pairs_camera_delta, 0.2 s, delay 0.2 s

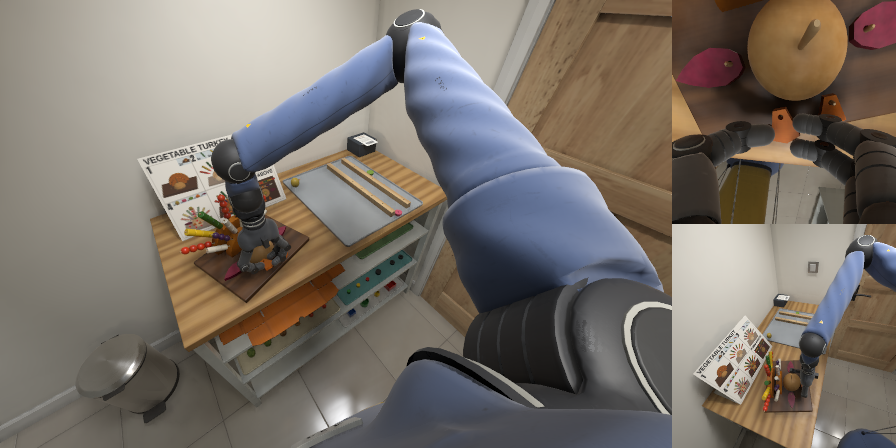R -212 125 767, 0 72 69, 77 -45 46, 17, tips 0 -22 159, 15 18 160, -15 18 160. Base. Camera 667, 0 -72 -69

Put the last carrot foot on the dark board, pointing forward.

position x=+0 y=+2 z=+2 rotation rx=+0.0 ry=-0.1 rz=+0.0 grip=-15 thumb thumb_x=+0 thumb_y=+5 thumb_z=-3 index index_x=+0 index_y=-6 index_z=-3 middle middle_x=+0 middle_y=-4 middle_z=-2 | base forward=+0 left=+0 turn_left=+0.0
